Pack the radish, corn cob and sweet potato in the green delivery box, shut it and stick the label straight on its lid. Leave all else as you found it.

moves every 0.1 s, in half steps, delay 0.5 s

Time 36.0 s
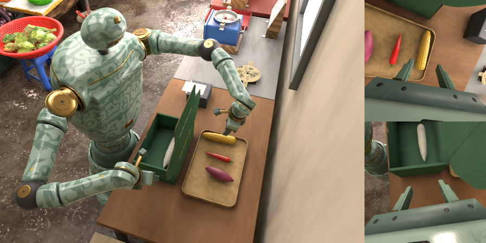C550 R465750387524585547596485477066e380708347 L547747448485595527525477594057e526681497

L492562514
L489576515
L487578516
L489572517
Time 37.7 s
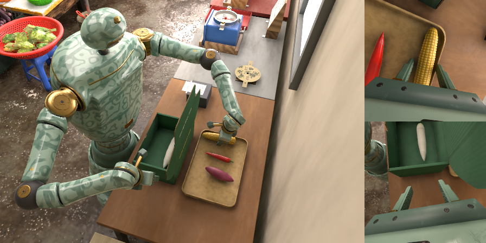C550 R465750387524585546596485477066e380708347 L544775453486595527525477594057e528696501

L501500502500500500495
hold
hold
L498500501500500500504
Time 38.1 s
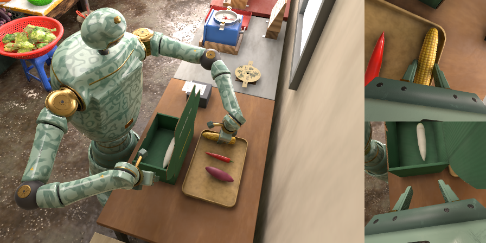C550 R465750387524585546596485477066e380708347 L544775453485595527525477594040e528696501

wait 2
R501498480499498498500 L500478500
R507496457499496498500 L501454502
R515494434501490497500 L507428506496498500500
R523494422503484497500 L515414516494494500500
R533494419504480494500 L531420535487488501500
R536494426503478492500 L544434554483484500500
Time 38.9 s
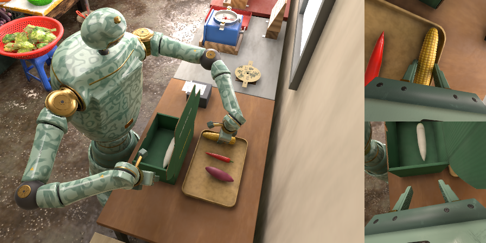C550 R465750387524585546596485477066e380708347 L544775453485595527525477594039e528696501

R529496442502480493500 L549442560485484499500
R521496460500486496500 L545444555489486500500
R511498479 L533456541496492500500
R502500493499498498500 L523468527497496499500
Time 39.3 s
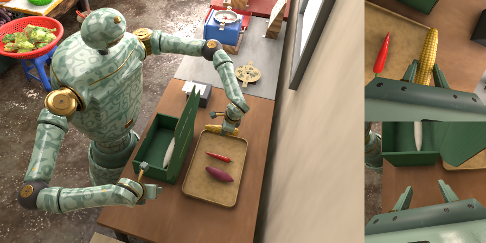C550 R469749372522584550597483486066e383707347 L546759456485596523522481596039e530688507

L512484515
hold
hold
L498498501
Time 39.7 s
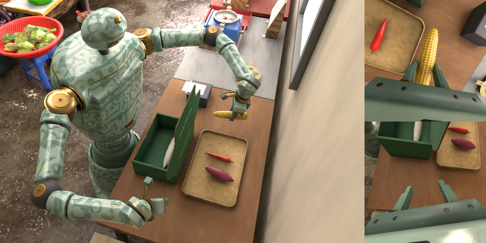C550 R475748360519582554598479498066e393706347 L556747468483598511512491599039e531681523

hold
hold
B500497506
B499491517
B499484531
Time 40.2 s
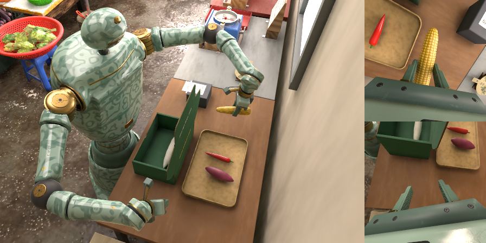C550 R475749360519582554598478498066e394706347 L559745470484598510511492599039e531680526

B499477543
B499472553
B499468562
B499464569
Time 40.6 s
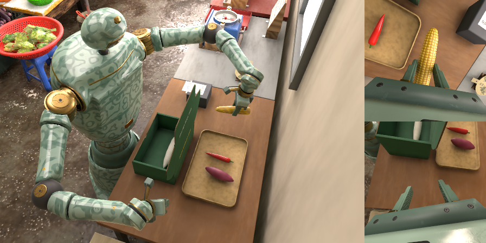C550 R476749360519582554598478499066e394706346 L558745471484598510509492599039e531679526

B500461574
B500459577
B500459577
B499460576
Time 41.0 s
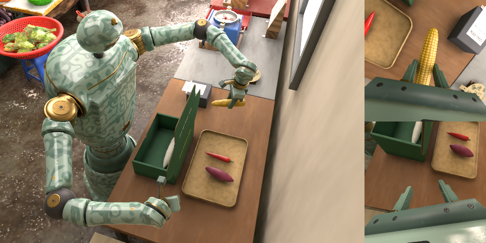C550 R487749363511582556597478513066e406706339 L553745484482598507496492600039e520679534

B499463573
B499466567
B499469558
L500498500 B499474549
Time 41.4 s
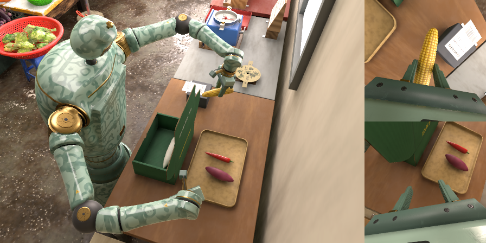C550 R503749370498582557592478534066e429706329 L541745503481598503474492596039e498679544

B499480539
B500486527
B500493514
hold
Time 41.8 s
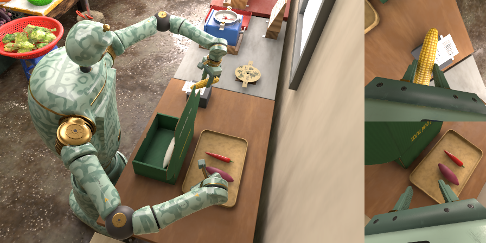C550 R517749381486582555583478552066e454706325 L526745519481598499454492589039e475679550

hold
hold
hold
L496496495
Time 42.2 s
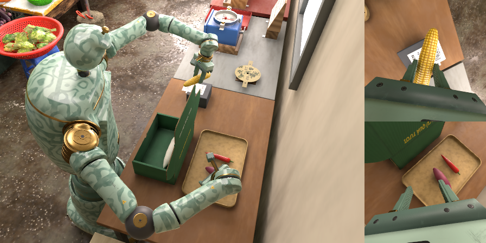C550 R523748387481582554577478560066e468706325 L518745525481598497445492583039e461679551

L482494477501496497500
L464490452503494497500
L447486424504490494500
L437484404503486492500
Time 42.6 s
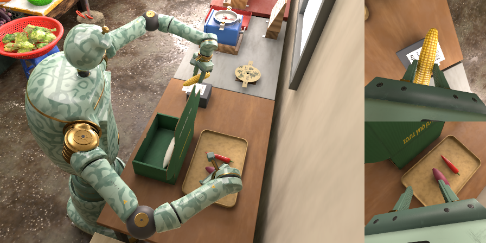C550 R523749387481582554577478561066e468706325 L517745525481598497445492583039e461679551

L433486393503484492500
L435490388502484493500
L438494385500484494500
L439498382499482496500
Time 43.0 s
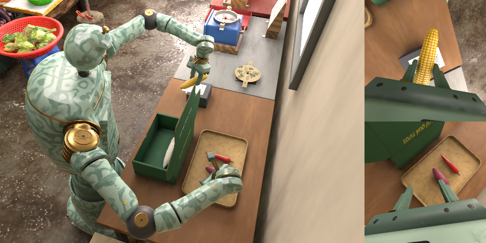C550 R523749387481582554577478561066e468706325 L512744518483599499442491581039e459679552

L441500381497478497500
L443502381495476498500
L444506378493472498500
L446508377491468499500
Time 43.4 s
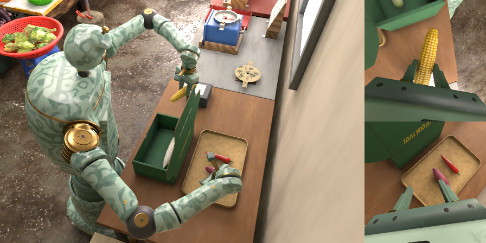C550 R523749387481582554577478561066e468706325 L499741495490600500433494574039e459678552

L450508378486464503500
L454508383483462507500
L463506405485466506500
L473504431488474507500e513540461
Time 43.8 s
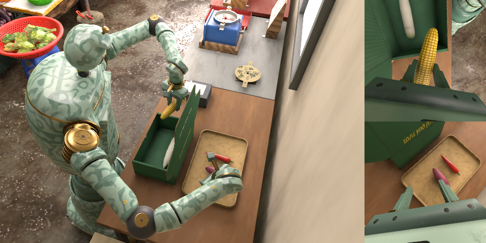C550 R523749387481582554577478561066e468706325 L487742470494600496422497562039e467680542

L486502463491486505500
L495500487496494501500
hold
hold
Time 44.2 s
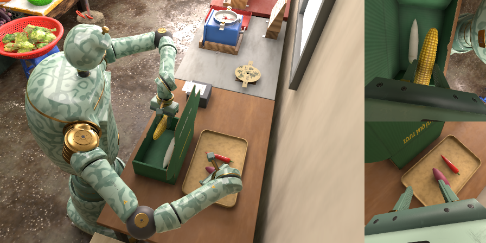C550 R523749387481582554577478561066e468706325 L477744445494599485408500540039e475688527

L498520501
L498544501
L498568501
L498584501
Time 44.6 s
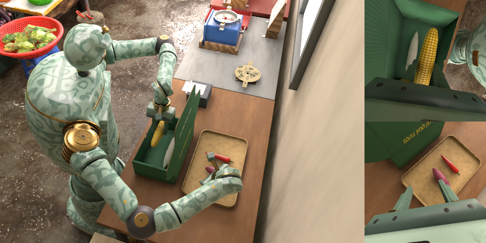C550 R523749387481582554577478561066e468706325 L474745439493598480405500531039e477693522

L498590501
L498584501
L498566501
L498546501
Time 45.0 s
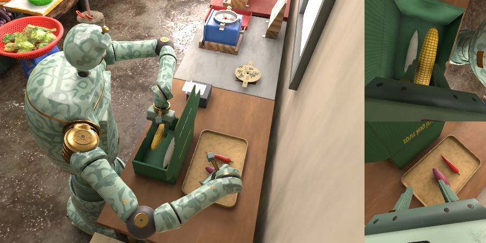C550 R523749387481582554577478561066e468706325 L474751439493598480405500531039e477696522

L498524501
L501510502499500498512
hold
L498500501500500500500
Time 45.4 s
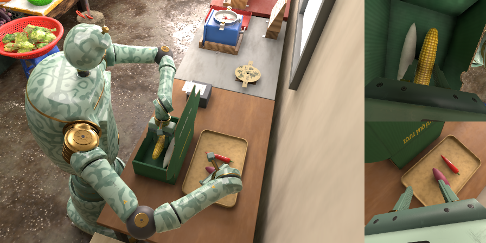C550 R523749387481582554577478561066e468706325 L474770439493598480405499531039e475706521

hold
hold
hold
hold
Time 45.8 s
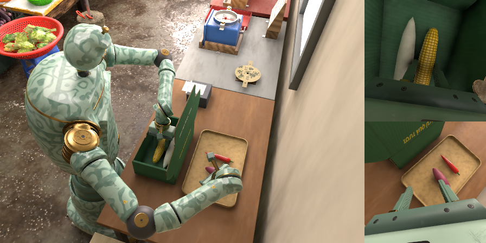C550 R523749387481582554577478561066e468706325 L475775439494598480405500531039e474710521

hold
hold
hold
R520502512496490495500 L500476500
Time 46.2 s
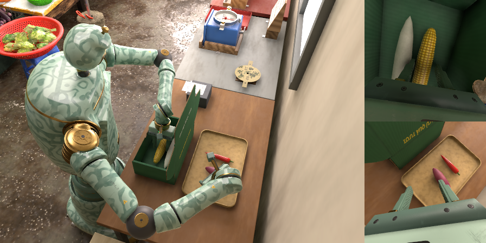C550 R523749387481582554577478561066e468706325 L474775439494598480405500531051e474710521

R542506525491478488495 L500450500
R562508538487466484500 L500426500
R572508543484460481500 L500410500498500501506
R564506537486462482500 L503408497493500503500
R545504528490472485500 L504422494487500505509e497482520
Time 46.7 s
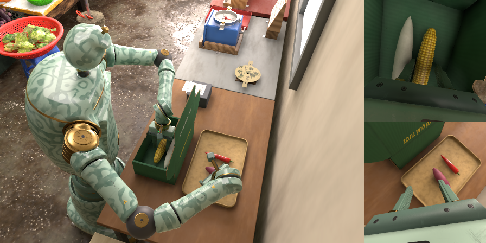C550 R523749387481582553576478561066e468706325 L474775439494598480405500531051e474710521

R525502514495486491500 L500448494483502507500
L492472497483502507500
L493488498488500502500
hold
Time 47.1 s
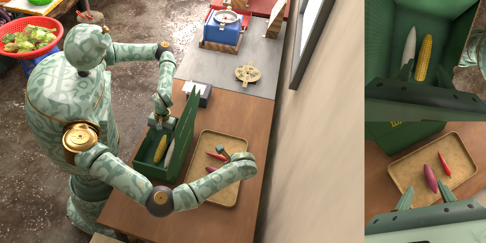C550 R537751395479589540555477580061e481703339 L475758438494597479405501531057e476702522

hold
hold
R496518506
R492540512498500501500
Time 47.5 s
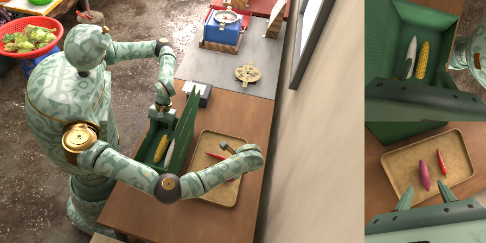C550 R542751397479591535546477586061e486700348 L474748438489594468405500532066e475700527

R489562517
R489574521498500501500
R487576522498500501500
R487570522
